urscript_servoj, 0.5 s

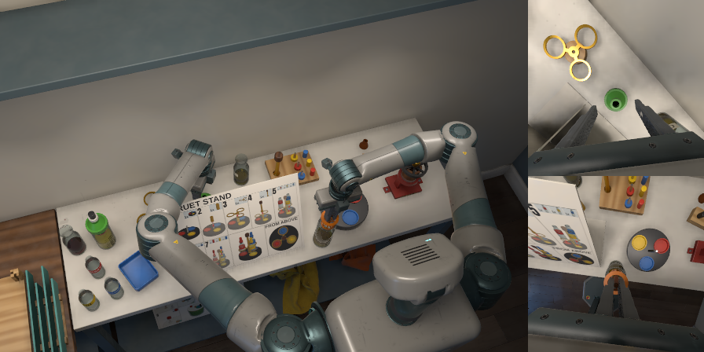R joints 80 28 -91 124 -100 90 -83, 461 -74 197, 0 0 -100, -2 -100 0, 11. L joints 77 33 -98 69 85 -73 92, 716 274 81, 0 0 -100, 81 -58 0, 87. Torso joints 895. Base. Camera -111 404 1678, 45 -19 -87, -31 -95 4
servoj([1.4040, 0.4932, -1.5915, 2.1629, -1.7525, 1.5684, -1.4546]) # right
rq_move(234) # right
servoj([1.3525, 0.5747, -1.7019, 1.2113, 1.4790, -1.2699, 1.6105]) # left
rq_move(81) # left
set_torso([0.895])
set_base([0.000, 0.000, 0.0000])

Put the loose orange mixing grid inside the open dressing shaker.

servoj([1.3541, 0.4931, -1.6253, 2.1426, -1.8224, 1.5408, -1.4673]) # right
rq_move(255) # right
set_base([0.000, 0.000, -0.0001])
